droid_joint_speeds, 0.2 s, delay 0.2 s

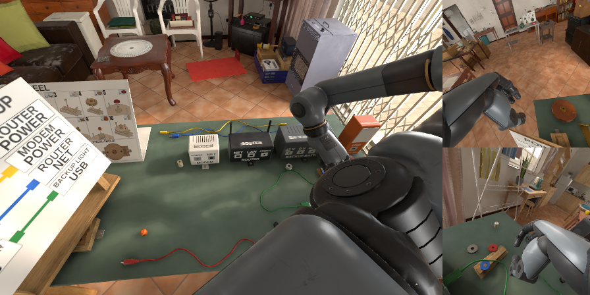R joints 43 118 -84 110 -81 90 14, 203 -520 114, -9 -24 -97, -99 16 5, 7, tips 17 30 108, 25 63 109, 6 43 75, -13 41 67. L joints 116 108 -79 103 -99 111 -84, 459 402 498, 26 -13 -96, -18 -98 9, 30, tips 17 -23 123, 26 -70 124, 6 -70 124, -15 -70 121. Torso joints 663. Base. Head -35 50. Camera 113 -44 614, 53 -37 -77, -57 -82 0

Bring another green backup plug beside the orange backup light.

[-0.03, -0.02, -0.03, 0.10, 0.43, -0.11, 0.65, 0.93, 0.000, 0.000, 0.000, 0.000, 0.000, 0.000, 0.000, 0.000, 0.000, 0.000, 0.000, 0.000, 0.00, -0.02, 0.00, -0.01, 0.00, 0.00, 0.01, 0.68, 0.000, 0.000, 0.000, 0.000, 0.000, 0.000, 0.000, 0.000, 0.000, 0.000, 0.000, 0.000, 0.000, 0.000, 0.000, 0.00, 0.00, 0.00]
